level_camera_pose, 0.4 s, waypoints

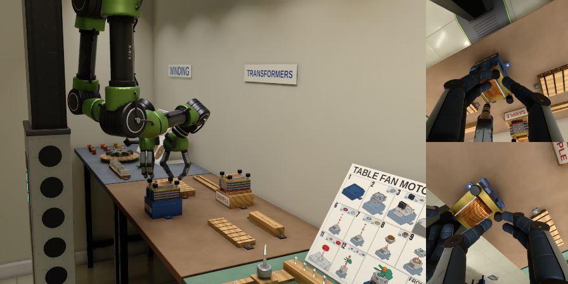R -125 373 1437, 0 100 -5, 99 -1 -11, 16, tips 0 -17 146, 12 16 146, -12 16 147. L -222 372 1461, 5 100 -1, 8 0 100, 17, tips 0 17 145, 12 -17 147, -12 -16 147. Base. Camera 1340, 0 17 98, 100 -2 0
R469593609500600495599499489016t500500500i500500500m500500500 L444593615505600499508500600017t500500500i500500500m500500500 B500500500

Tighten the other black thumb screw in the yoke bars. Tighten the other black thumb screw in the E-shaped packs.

R469596609500600495599499489017m500501500 L444597615505600499508500600017i500499500
